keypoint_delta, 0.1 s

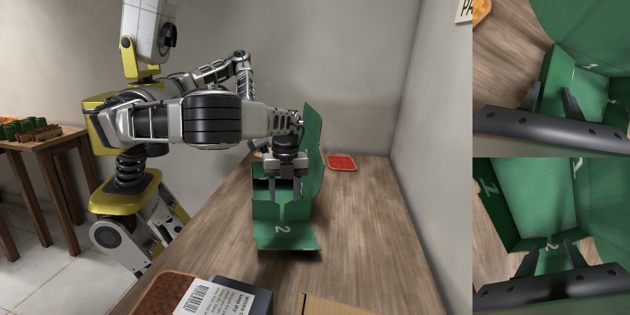R 119 381 628, 2 100 1, 100 -2 -2, 50. L 116 391 855, 43 88 -19, -1 -21 -98, 42. Base. Camera 465, -1 38 92, 100 3 0

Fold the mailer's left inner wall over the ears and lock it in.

R500503500504501500495501500 L506497490493511519495500511
